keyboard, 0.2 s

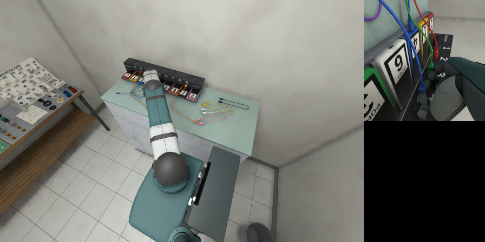R -233 708 966, 37 64 67, -86 -2 51, 3, tips 19 35 104, 21 61 109, 7 45 62. Base. Head -66 55. Camera 784, 0 82 57, 100 0 0

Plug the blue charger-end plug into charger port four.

> x1 thumb 0 -13 6 index -2 17 9
